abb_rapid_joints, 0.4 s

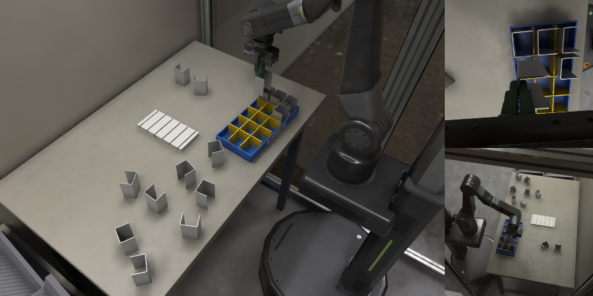R joints 3 24 98 0 57 91, 464 -84 169, 1 0 -100, -100 6 0, 2. Torso joints 484. Base. Camera -22 839 960, 38 -54 -75, -82 -57 0
MoveAbsJ [2.7,23.9,98.5,0.1,57.3,90.9], vmax, fine, tool0;
g_MoveTo 1.6;
Set_torso [484.2];
Set_base [0.0,0.0,0.0];

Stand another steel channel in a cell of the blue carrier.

MoveAbsJ [1.3,20.4,106.2,0.3,53.5,92.2], vmax, fine, tool0;
g_MoveTo 0.0;
Set_base [-0.1,-0.1,0.0];
